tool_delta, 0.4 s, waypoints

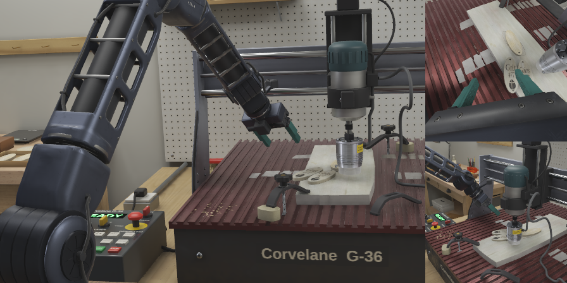R 163 399 1850, 46 75 48, 83 -18 -53, 80. Camera 527, -1 21 98, 100 6 0

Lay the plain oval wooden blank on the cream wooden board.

R494496489500499500500
